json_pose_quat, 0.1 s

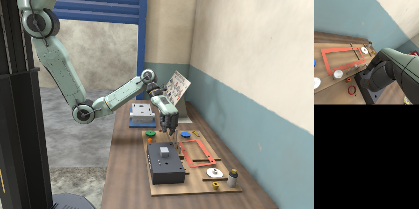R 614 105 914, 3 -6 -100, 82 -57 6, 7, tips 20 37 149, 21 75 151, 8 52 90, -13 48 80. Base. Camera 748 -782 1343, -20 92 -32, 97 23 7
{"arm": {"position": [0.614, 0.105, 0.914], "rotation": [0.032, 0.885, 0.464, 0.002], "gripper": 0.007, "thumb": [0.020, 0.037, 0.149], "index": [0.021, 0.075, 0.151], "middle": [0.008, 0.052, 0.090], "ring": [-0.013, 0.048, 0.080]}, "base": [0.000, 0.000, 0.000]}

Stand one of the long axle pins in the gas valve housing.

{"arm": {"position": [0.655, 0.066, 0.910], "rotation": [0.034, 0.905, 0.423, 0.012], "middle": [0.007, 0.052, 0.089]}}
